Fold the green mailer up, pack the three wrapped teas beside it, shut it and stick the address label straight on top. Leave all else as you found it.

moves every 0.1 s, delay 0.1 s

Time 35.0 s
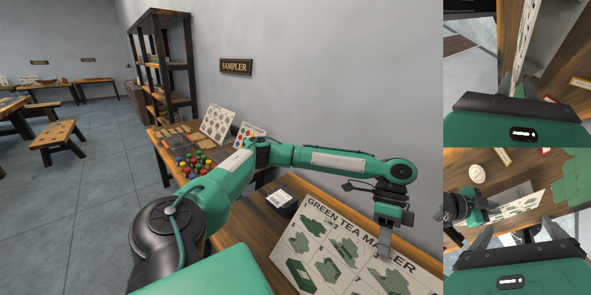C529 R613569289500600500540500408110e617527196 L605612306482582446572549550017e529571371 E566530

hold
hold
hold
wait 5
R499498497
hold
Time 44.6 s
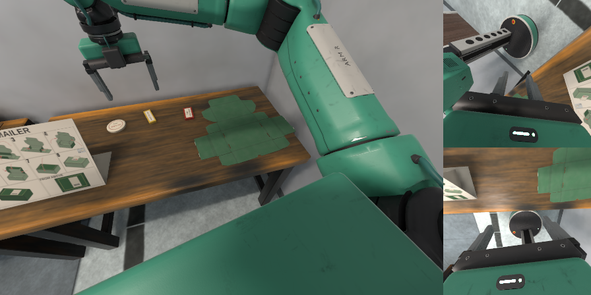C552 R437561348500600500592500540110e531519353 L361587277554582482450549571040e341555195 E476552

hold
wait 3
R500501498498501502500
R498504496495502504500
R496507494491503505500
R493509492488505507500e504515506
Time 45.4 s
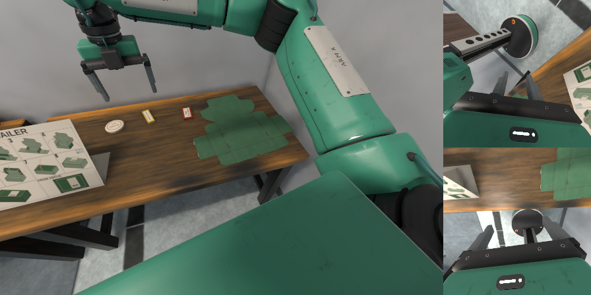C552 R436563347497600496592505539110e531521354 L361587276554582482450549571040e341555194 E476552

R490510490484507510500e506518507
R488509488480509512500e509524509
R486508487476511513500e511531510
R485506489473514515500e513536511
R484503492470517515500e516540510
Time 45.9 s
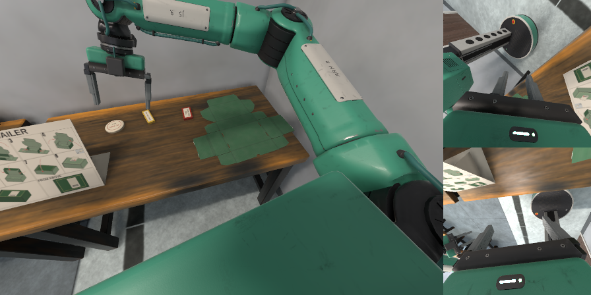C552 R429568342475590465593532518110e535531358 L361587276554582482450549571040e341555194 E476552

R483498499467520515500e520542508
R484493507464523515500e521545507
R486491517460527515500e524549505 Le499500504
R490490530457529514500e526550502
R495495546455532512500e530555498
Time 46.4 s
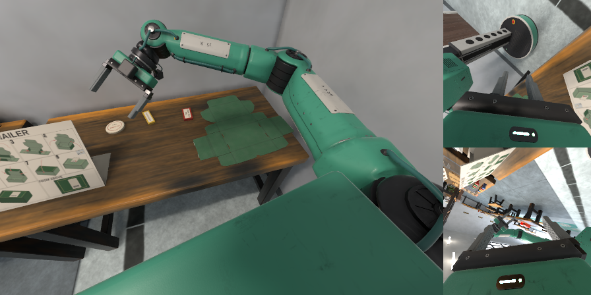C552 R420566345435546439576547454110e546552362 L361588276554582482450549571040e341554194 E476552

R502497563452534510500e530552495
R513509576450536508500e534552491
R525522589449538507500e536552487
R538539597447540505500e539551482
R553558599446540503500e540547479
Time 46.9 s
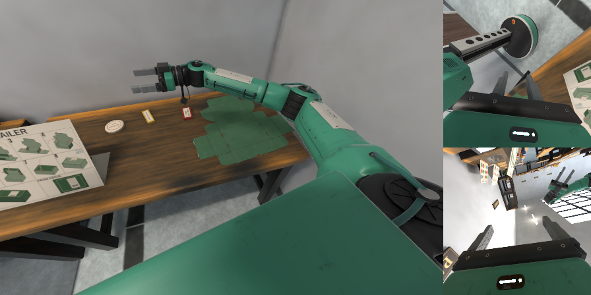C552 R425571383403493479522486403110e563578358 L361587276554582482450549571040e341555194 E476552

R568577597446541502500e541543476
R583592592445542501500
R596597587444543501500
R605589583445545502500
R608573577447546505500e520497493
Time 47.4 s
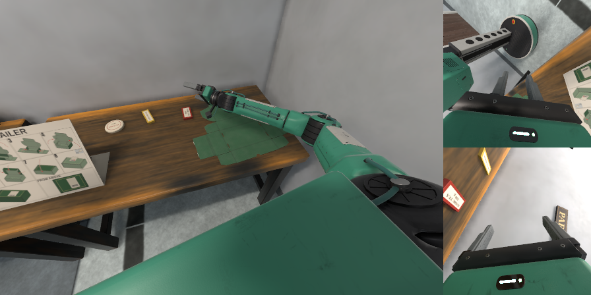C552 R465614431417509555468412465110e584597346 L361587276554582482450549571040e341555194 E476552

R609557569450548508500e512488501
R607544555454548511500e508483505
R606535540457548513500e506481507
R599528522461547514500e505481506
R592523508464546514500e505481505
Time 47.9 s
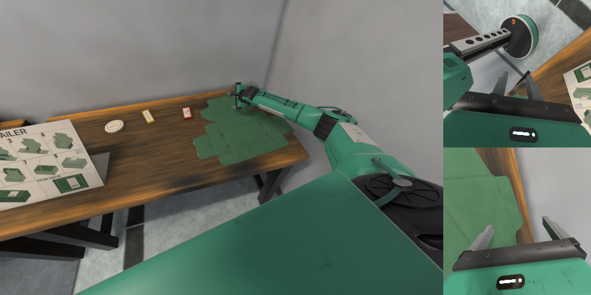C552 R519641460469559575500421562110e593592345 L361587276554582482450549571040e341555194 E476552

R582517496467543514500e504482506
R571512488470540513500e504484504
R559507482473537512500e502485505
R549502479476534511500e502487504
R540498478479530510500e502488503
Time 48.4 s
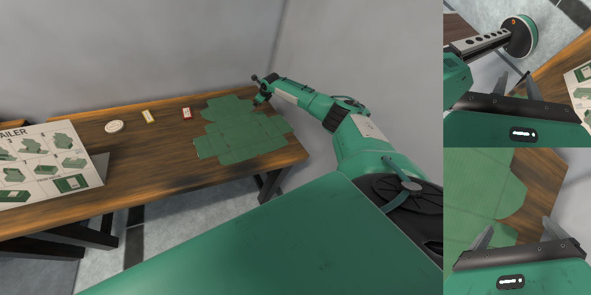C552 R557649455497590544565468569110e597583347 L361587276554582482450549571040e341555194 E476552

R531496479481525508500e499490503
R525494481484521507500e499491503
R518494483487517506500e499493503
R514495486490513505500e499495502
R509495490493509503500
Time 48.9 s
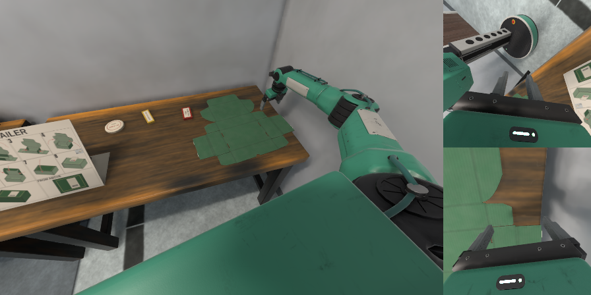C552 R570647446496598518591496542110e600578347 L361587276554582482450549571040e341555194 E476552

R505496494496506502500
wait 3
R501499499
hold
L501500500
L501501503501501501500
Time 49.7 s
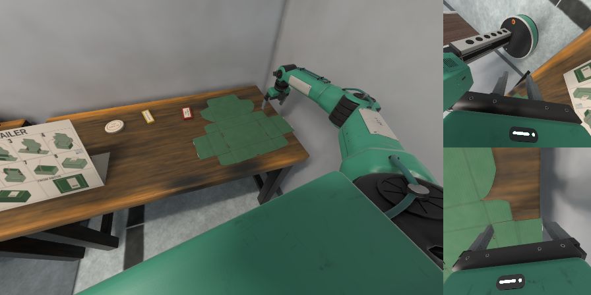C552 R572647444495599513593500536110e600577347 L361587276554582482450549571040e341555194 E476552

L501503508501502501500
L501505513502503502500
L502508518502504503500
L503510523503506503500
L504512527504507504500
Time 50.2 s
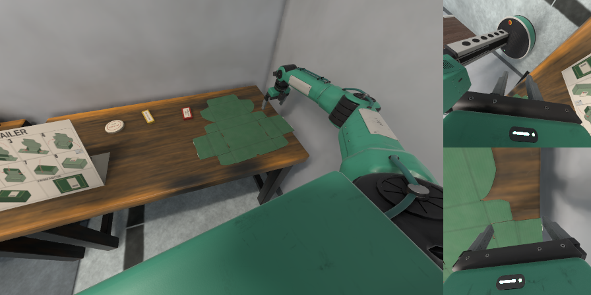C552 R572647444495599513593500536110e600577347 L361590282551584482451546574040e340555199 E476552

L505514532504508505500
L507516536505509505500
L510518541506511506500
L513519545506512507500
L516520548506513507500
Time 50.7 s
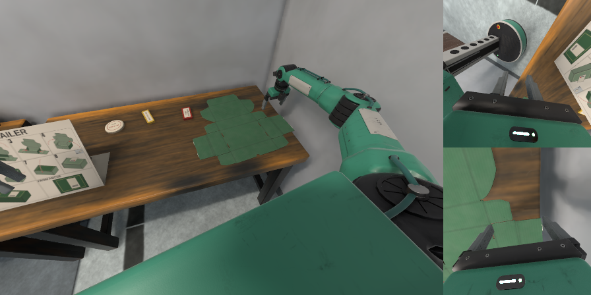C552 R572647444495599513593500536110e600577347 L364598299541589481461536584040e340559216 E476552

L520521550507514507500
L524522552508516508500
L527522554508517508500
L531522556509518509500
L537521556509519509500
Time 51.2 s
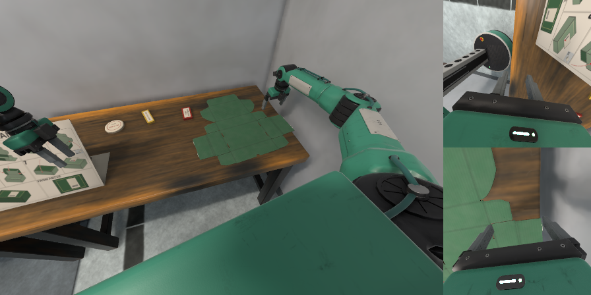C552 R572647444495599513593500536110e600577347 L375609326525595483482522596040e345563243 E476552

L542520556509520509500
L546520555510520509500
L550518553510521510500
L553516551510522510500
L557513549510522510500
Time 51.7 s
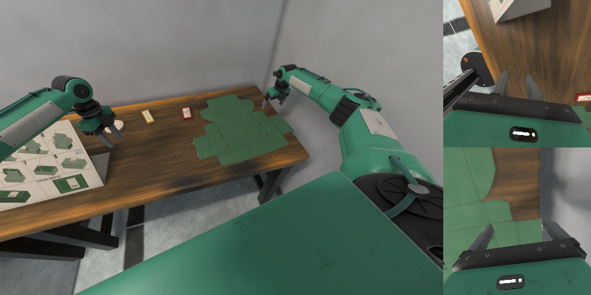C552 R572647444495599513593500536110e600577346 L397620355504600493515507599040e361567271 E476552

L560511545510522509500
L562509541510522509500e549509540
L563507537510522509500e550510535
L565505534510521509500e552508532
L566502530510521509500e552505528
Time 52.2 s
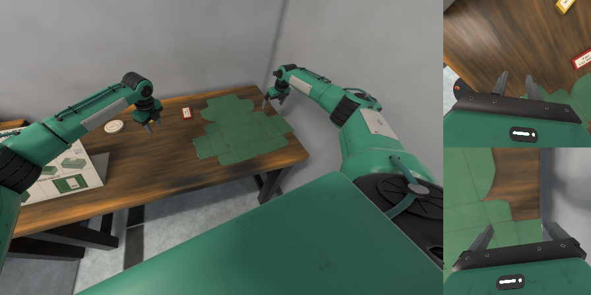C552 R572646443495599513593500536110e600577346 L428626378488599510552497585040e384570293 E476552

L564500525510520509500e550505524
L562498521509519508500e549505520
L559496517509517508500e546503516
L556495514508516507500e543500513
L552494510507515506500e540502510
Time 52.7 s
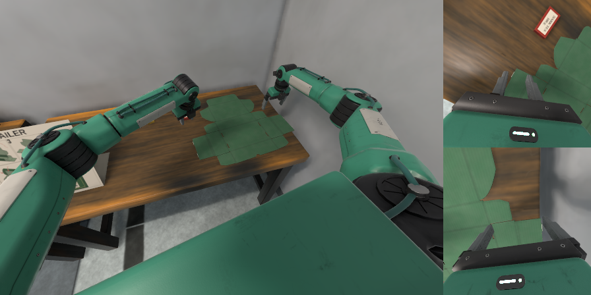C552 R572647443495599513593500536110e600577346 L461626391481593531579496562040e409573304 E476552

L547493508507513506500e536502507
L541494505506511505500e533502506
L535495503505510504500e527501504
L529495502504508503500e524501503
L522495500504506503500
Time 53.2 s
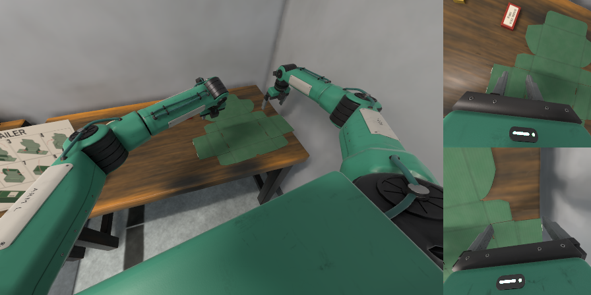C552 R572646443495599513593500536110e600577346 L484624396481587545591499542040e426573308 E476552

L514496499503504502500
L507497499
hold
hold
hold
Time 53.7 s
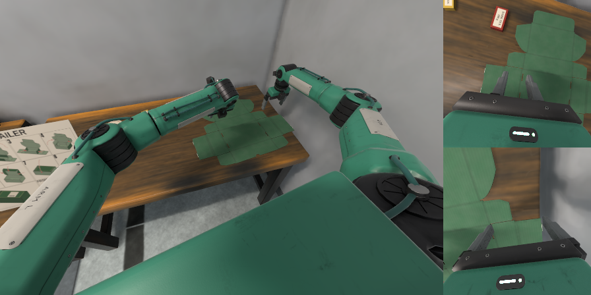C552 R572647443495599513593500536110e600577346 L491623396481585549593500536040e430573308 E476552

hold
L499499498
L498499498
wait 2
L499499498
hold
R499498498500500500460 L498501499500500500460
R499500498500500500460 L492509502
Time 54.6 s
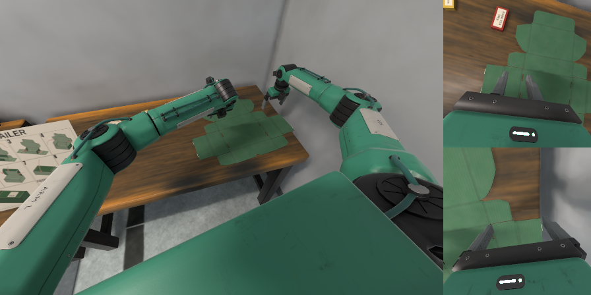C552 R572647443495599513593500536110e600577346 L491623396481585549593500536040e430573308 E476552

R499501499500500500460 L484518505
R500501499500500500460 L476528509
R499501499500500500460 L472533511
R500501498500500500463 L470536511500501500500
R500501498 L471534511
